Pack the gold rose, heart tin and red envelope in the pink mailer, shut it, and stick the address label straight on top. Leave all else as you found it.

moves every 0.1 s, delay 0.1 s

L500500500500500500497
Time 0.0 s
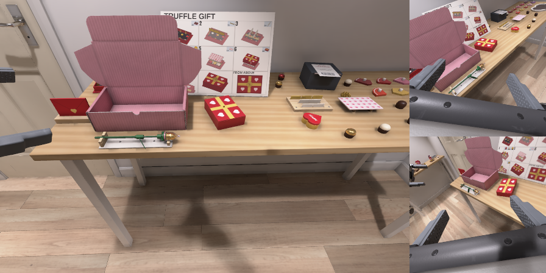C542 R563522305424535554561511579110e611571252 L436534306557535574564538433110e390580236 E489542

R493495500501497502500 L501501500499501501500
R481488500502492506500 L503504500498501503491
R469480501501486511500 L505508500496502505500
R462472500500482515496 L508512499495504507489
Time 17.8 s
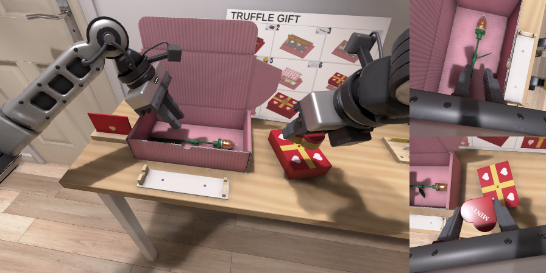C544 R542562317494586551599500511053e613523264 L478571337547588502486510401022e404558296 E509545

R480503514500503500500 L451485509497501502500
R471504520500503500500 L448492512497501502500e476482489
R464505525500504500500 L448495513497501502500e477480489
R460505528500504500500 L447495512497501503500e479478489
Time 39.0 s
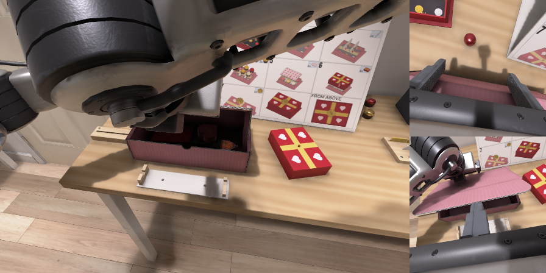C544 R490543314511568572599500485000e554494287 L485582367507589545599500486110e418540308 E509545

hold
hold
R502503504
R502507508
R502511507
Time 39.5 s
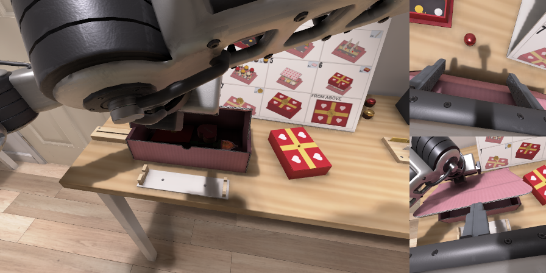C544 R490544315511568573599500485000e554494288 L485582367507589545599500486110e418540308 E509545

R501514504501500499500
R501515500502499499500
R500518499502500500500
R500520499502500500500
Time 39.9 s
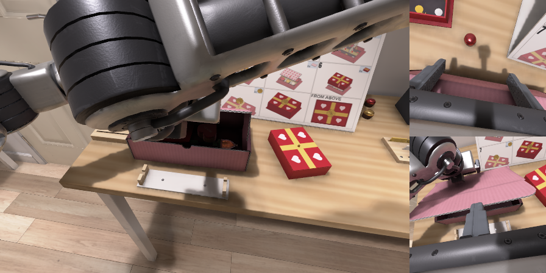C544 R490549315510566574599500486000e553497289 L485582367507589546599499486110e418540308 E509545

R501521500503500499500 L500502499501501500500
R501522502503500499500
R501522504503501499500
R502522507503501500500
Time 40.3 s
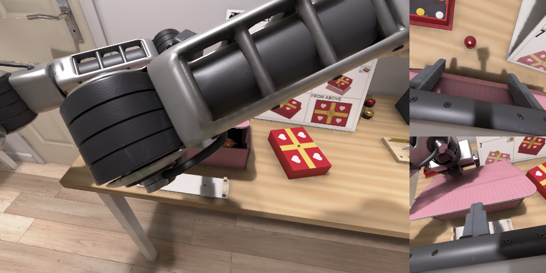C544 R490555313510564577599500486000e551499290 L485582369507587548599499487110e418540308 E509545

R502522510503501500500
R503522514
R503521515
R503518515
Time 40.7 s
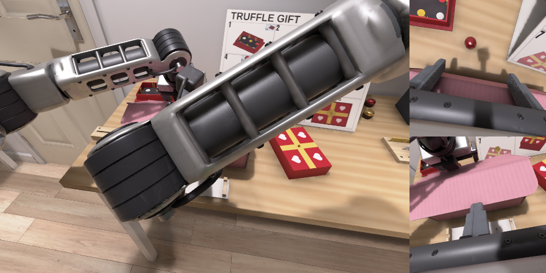C544 R490565315511561579599500486000e548504292 L485582368507587548599499487110e418540308 E509545

R503516517499500500500
R504514519496500500500e507505502
R504511519494501501500
R503507516494501501500
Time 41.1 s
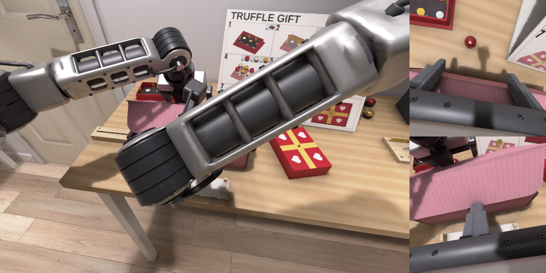C544 R491571321510564576599500486000e551507293 L485582368507588547599499487109e418540308 E509545

R502505512494501501500
R502502508
R501501504499500500500
hold
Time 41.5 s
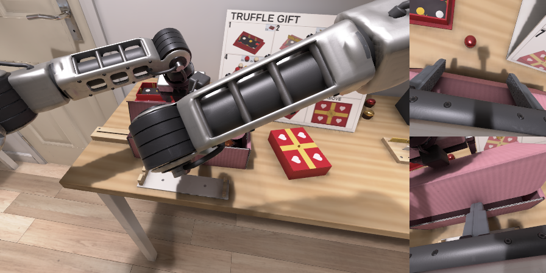C544 R492573325510569571599500485000e553508293 L485582368507588547599499487109e418540308 E509545

hold
R501502502498500500500 L500504498503501501500
R501504502496500501500 L500503498507501500500
R500505502495499501500 L501503499508501500500
